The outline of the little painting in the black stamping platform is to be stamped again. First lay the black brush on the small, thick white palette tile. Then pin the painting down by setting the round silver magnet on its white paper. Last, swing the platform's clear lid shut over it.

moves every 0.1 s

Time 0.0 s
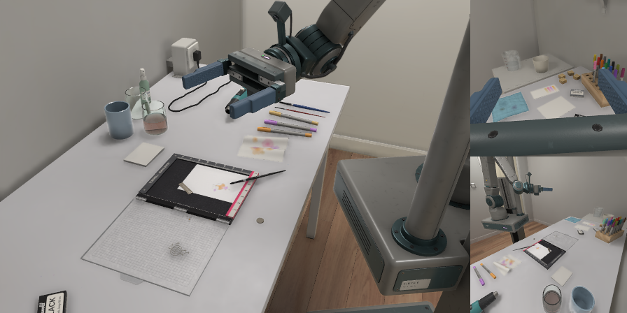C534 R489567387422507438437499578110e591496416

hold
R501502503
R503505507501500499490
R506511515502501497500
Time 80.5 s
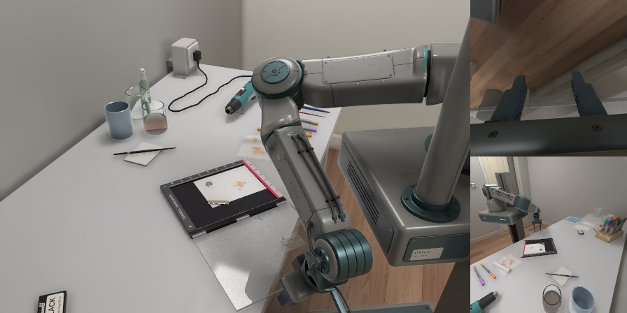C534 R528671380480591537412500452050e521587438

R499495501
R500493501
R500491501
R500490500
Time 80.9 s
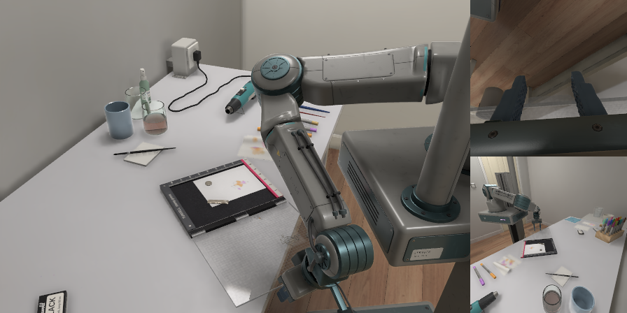C534 R527669380479590537412500452050e521585438

R500489501
R500488501
R499487501
R499487501e501496504
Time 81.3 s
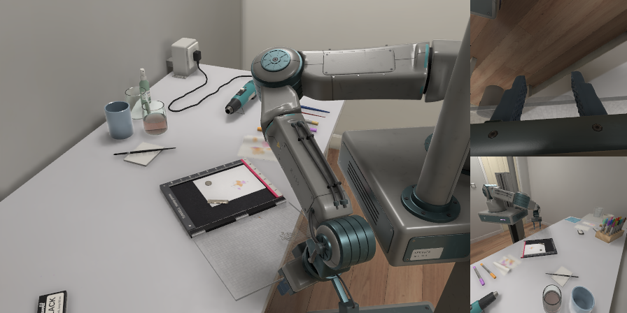C534 R527664380479590537412500452050e521582439

R499487502e501495505
R499487502
R499487503
R499486503
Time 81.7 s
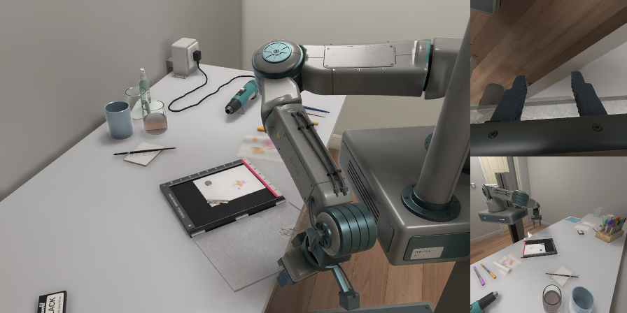C534 R527658381479590537412500452050e521579441

R498486503
R498487503499500499500
R498487504
R498487504498500499500
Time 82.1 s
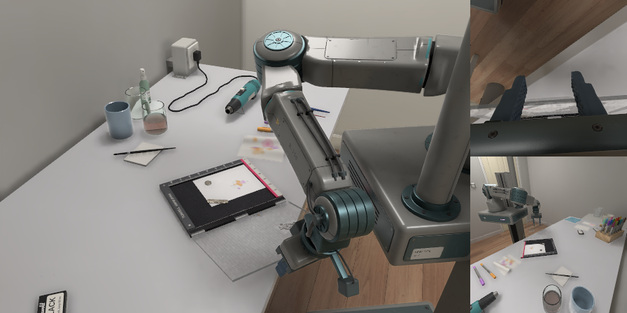C534 R526653382480591537412500452050e521574444

R498488504498500499500
R498488504498500499500e504496513
R497487504497500499500
R498488505497500498500
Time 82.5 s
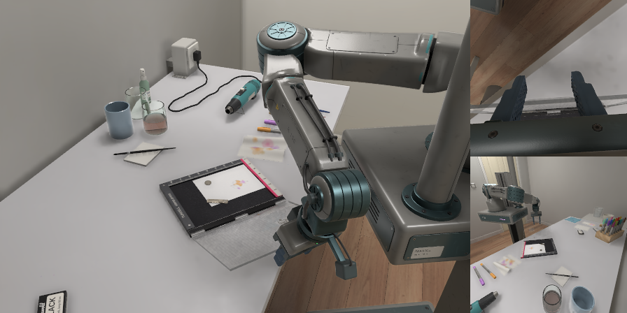C534 R525647384481593533412500452050e523572449

R498488505497500498500
R497489505497500498500
R497489506497501499500
R497489506497500499500
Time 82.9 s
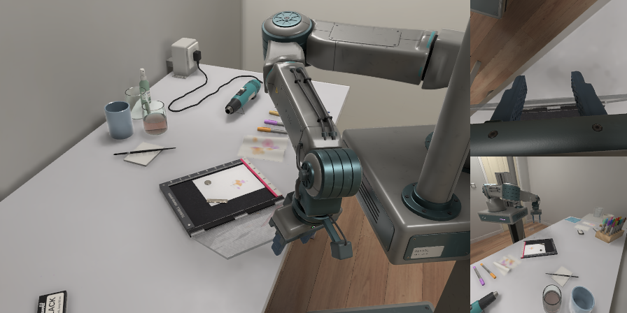C534 R524642386484594529412500452050e526569455

R497490505498500499500
R498493504498500499500
R499496502499500499500
hold
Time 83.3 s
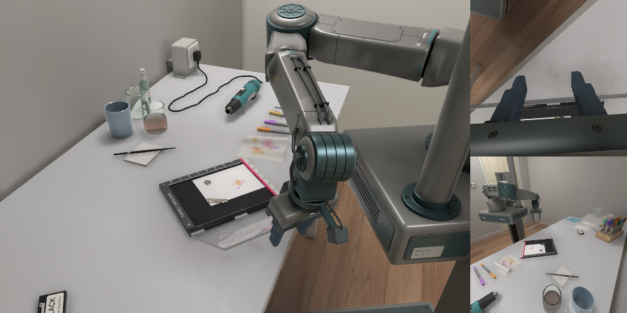C534 R523639388485595526412500452050e528566459

R500499500
hold
hold
R499498501
R499496503
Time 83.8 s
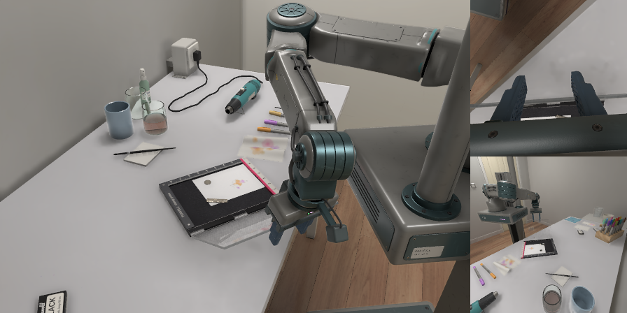C534 R523638388485595526412500452050e528566459

R498493505499501499500
R497491507e506498511
R496488509499501499500
R495487510498500499500
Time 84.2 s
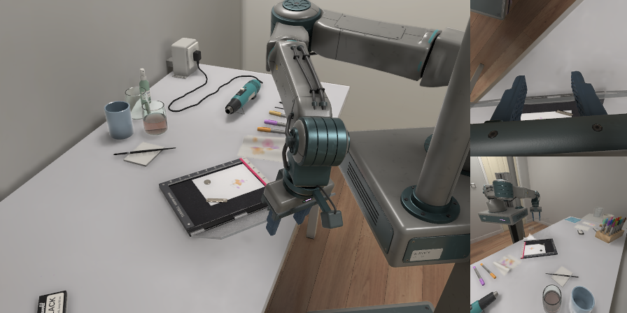C534 R521634391487596524412500453050e530565463

R494486511497500498500
R494486511496500498500
R493486512494500497500
R493486513493500496500e518502525
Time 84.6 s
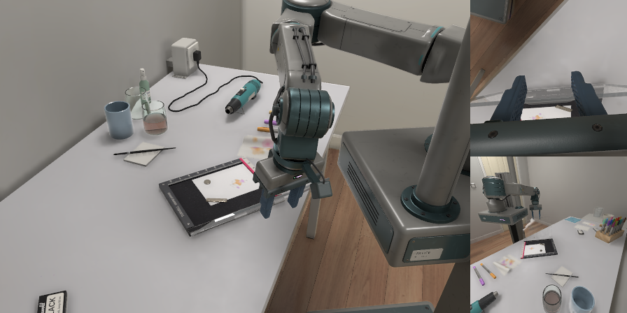C534 R519628396491598517412500453050e536562471

R493487514492500496500e520507527
R493488515491500495500
R492488516491501495500
R492489516491501495500
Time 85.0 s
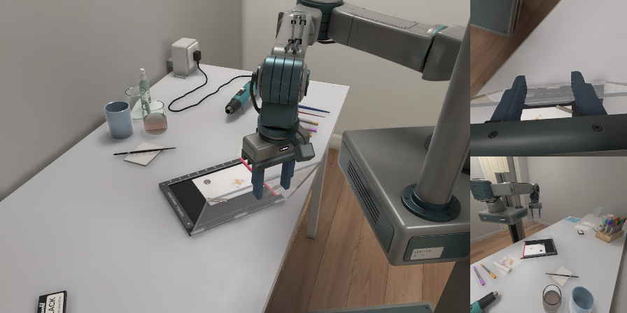C534 R515622402498600504412500453050e545564482

R492490516491500495500
R492490517491500495500
R492492516492500495500e516510514
R492493514492500496500e514513512
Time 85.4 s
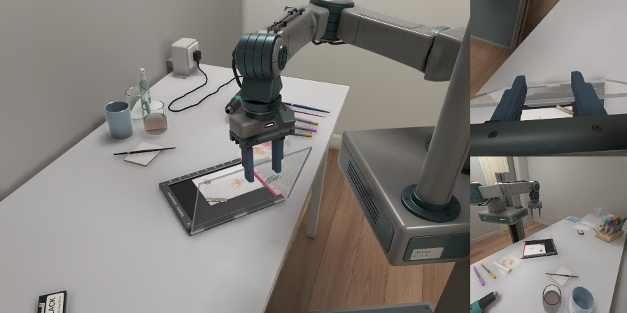C534 R512618409505599491412500453050e553567489

R493495513493500496500e511511510
R495495511494500497500
R496497508497500498500
R498499504498500498500
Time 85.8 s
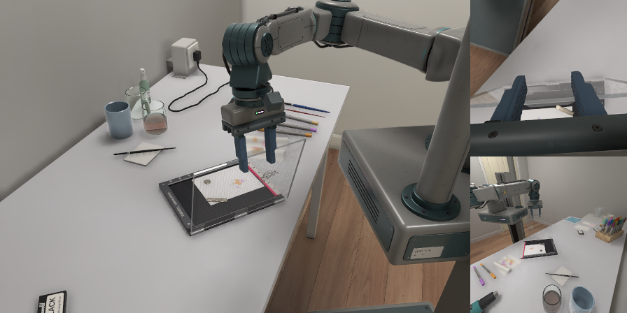C534 R510616413509598484412500453050e557570493

R499500502
hold
hold
hold
R498498500499501503503
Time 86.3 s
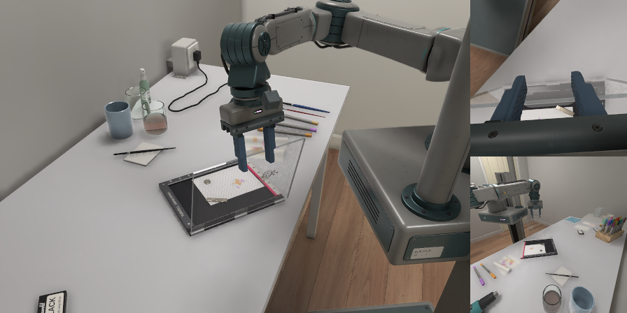C534 R509616413509598483412500453050e557571493

R495496499498502507512
R491493499495502511500e512507508
R488491498492503515506e517513510
R488490499491505516500e521515512
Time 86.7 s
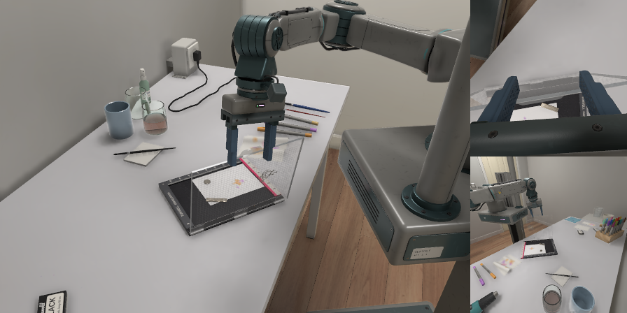C534 R505613413491596474412480457068e562573496

R490490500491507515500e522515512
R492494502493512510500e518512509
R494496505494516504500
R495498506496517499500
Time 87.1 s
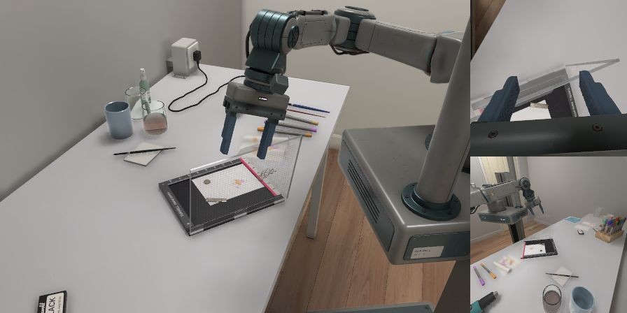C534 R502611414474591469409467477068e570578500

R496500507497518496500
R496501508497518495500e502500501
R497502508497518495496e502502501
R498502508497518495500e502500501
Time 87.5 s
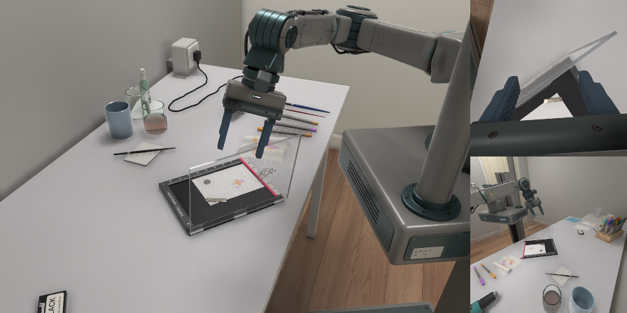C534 R501611418473592471404473504064e571577501

R499503508497518495494e503499501
R501504508498518495494e504500502
R503505507498518495494
R503505506498518496494
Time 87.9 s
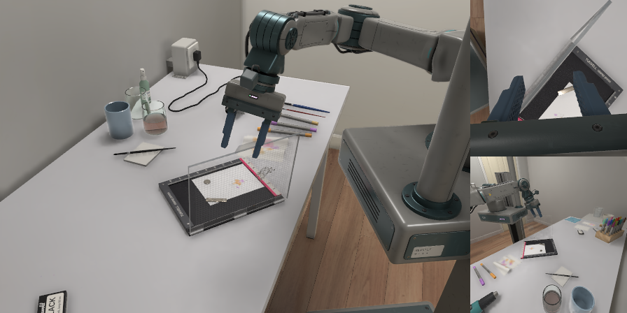C534 R501613421473593475407481531052e572577501

R502504506498516496494
R502503504498510497500e504482503
Re505464503
Re506452501
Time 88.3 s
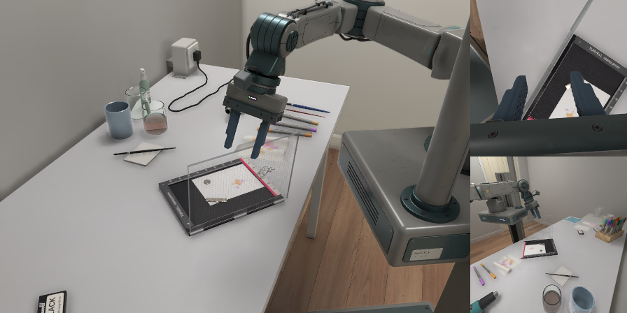C534 R501614422473593476411485543049e574569502

Re505449498
Re504453495
Re504452492
Re503454489
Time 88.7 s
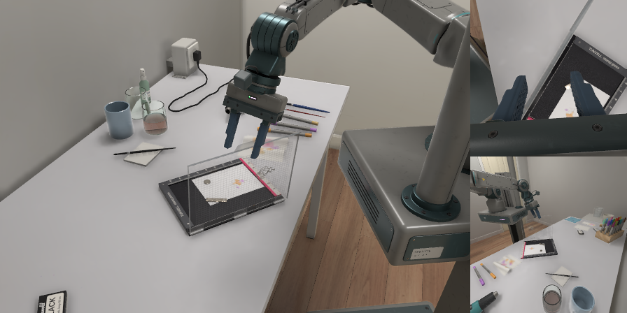C534 R501614422473593476411485542049e576548500

R500499501e503456487
Re502456484
Re501457481
Re500460479
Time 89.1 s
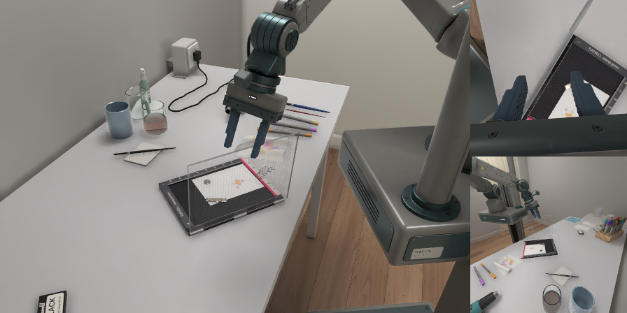C534 R501614422473593476411485542049e577529493

Re499463477
R501499501e499465476
Re499468475
Re498471475
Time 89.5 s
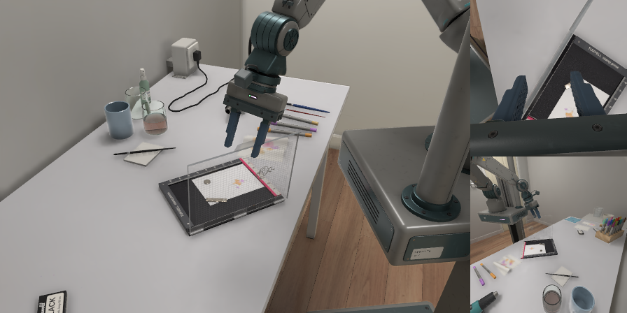C534 R502614422473593476411485542049e576514483

Re497475475
Re497477476
Re497480477
Re497483478
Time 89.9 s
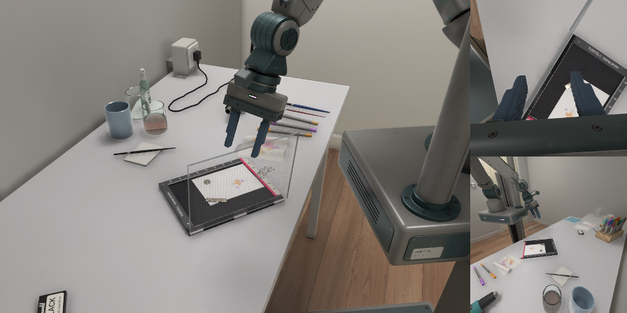C534 R501614422473593476411485542049e575504473

Re497485479
Re497487480
Re497488482
Re498489483
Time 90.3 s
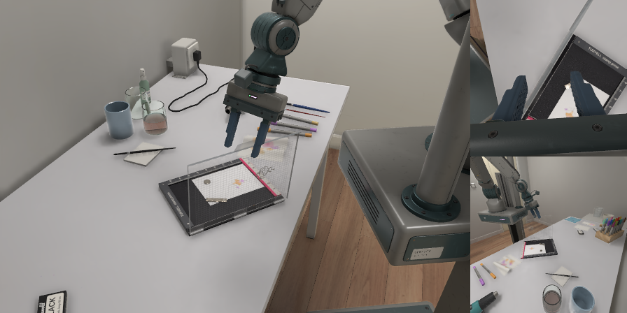C534 R501614422473593476411485542049e574498464

Re498490483
Re498492484
R501499500500500500494e498492486
R501501501499505499500e497494487
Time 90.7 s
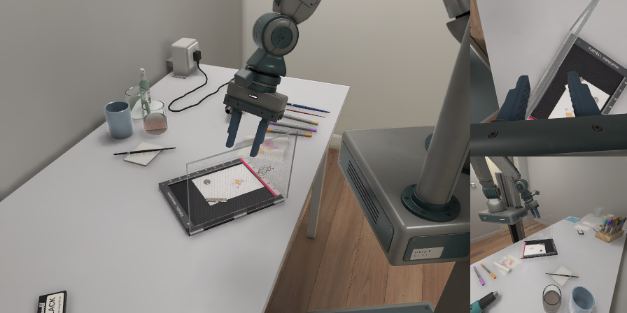C534 R501614422473593477411485543043e573494458

R501504503498513497494
R501505504498518496500
R500504505497519496494
R500503504497518497500
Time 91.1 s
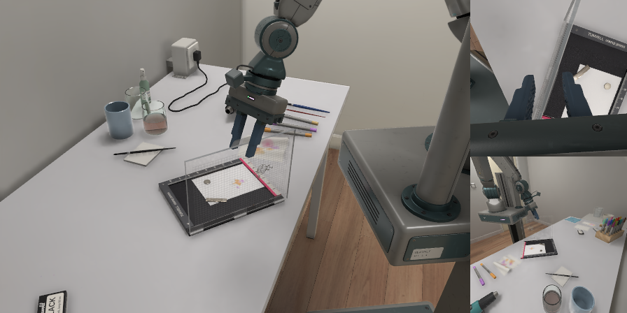C534 R501616424472594480424492565031e571493452

R499503504497518497494
R499502503497518498500
R500501503497518498494
R500501502497516498500
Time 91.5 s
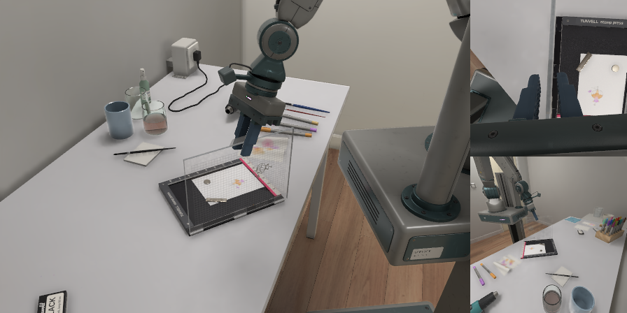C534 R501617425470594483444498583019e570491448

R499500501498513499500
R499500501499509499500
hold
hold
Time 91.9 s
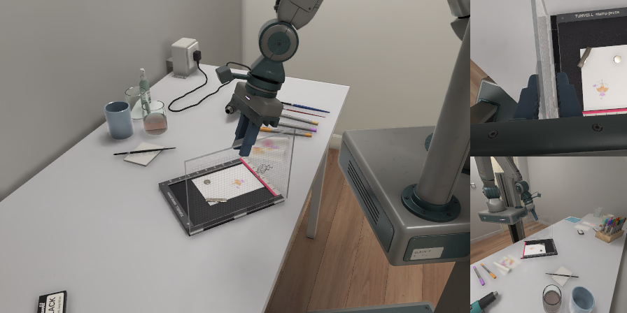C534 R501617425470594484453500588019e569490445

R500500500500499500494
hold
R501500500500500500496
hold
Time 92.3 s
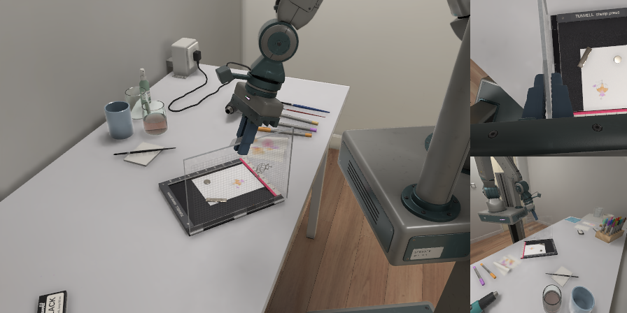C534 R501617425470594484453500588006e569491445

R500499500500500500497
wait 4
R500499500500500500504
hold
R501499499
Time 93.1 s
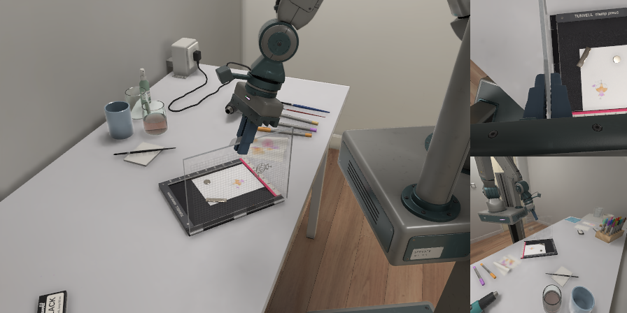C534 R501617426470594485453499588005e569490444

hold
hold
hold
R500499500
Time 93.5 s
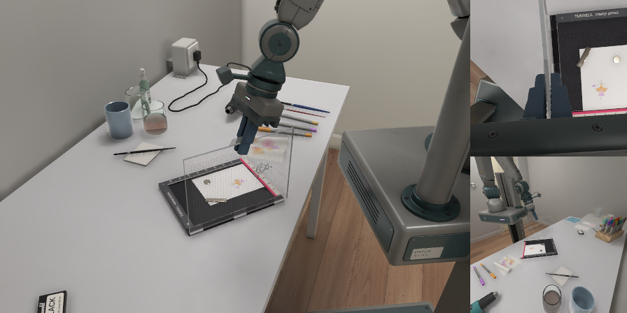C534 R501617425470594485453499588005e569490444

hold
hold
R499499499499501500500
R497498499499503500500
R494498499500505500500
